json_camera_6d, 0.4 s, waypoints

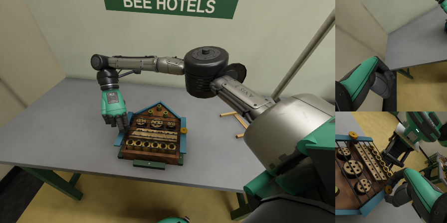R -169 48 512, -6 73 69, 36 66 -66, 29, tips 15 24 124, 24 68 125, 6 68 125, -10 40 66, -22 39 60. L -481 100 207, -5 72 69, 32 67 -67, 0, tips 22 -44 80, 17 -48 125, 6 -43 74, -10 -41 66, -22 -39 60. Base. Head -28 39. Camera 510, 5 -72 -69
{"right": {"position": [-0.169, 0.048, 0.512], "rotation": [0.931, -0.205, 0.303, 0.360, 0.657, -0.663], "gripper": 0.029, "thumb": [0.015, 0.024, 0.124], "index": [0.024, 0.068, 0.125], "middle": [0.006, 0.068, 0.125], "ring": [-0.010, 0.040, 0.066], "little": [-0.022, 0.039, 0.060]}, "left": {"position": [-0.481, 0.100, 0.207], "rotation": [0.946, -0.188, 0.264, 0.321, 0.667, -0.673], "gripper": 0.000, "thumb": [0.022, -0.044, 0.080], "index": [0.017, -0.048, 0.125], "middle": [0.006, -0.043, 0.074], "ring": [-0.010, -0.041, 0.066], "little": [-0.022, -0.039, 0.060]}, "base": [0.000, 0.000, 0.000], "head": [-0.494, 0.684]}

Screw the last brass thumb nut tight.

{"right": {"position": [-0.168, 0.047, 0.513], "rotation": [0.928, -0.219, 0.300, 0.368, 0.659, -0.656], "gripper": 0.025, "thumb": [0.015, 0.022, 0.124], "index": [0.024, 0.062, 0.125], "middle": [0.006, 0.060, 0.125], "ring": [-0.010, 0.040, 0.065], "little": [-0.021, 0.039, 0.060]}, "left": {"position": [-0.480, 0.099, 0.207], "rotation": [0.946, -0.188, 0.264, 0.321, 0.667, -0.673], "gripper": 0.000, "thumb": [0.022, -0.045, 0.080], "index": [0.017, -0.048, 0.125], "middle": [0.006, -0.044, 0.075], "ring": [-0.010, -0.041, 0.067], "little": [-0.022, -0.039, 0.060]}, "base": [0.000, 0.000, 0.000], "head": [-0.493, 0.683]}
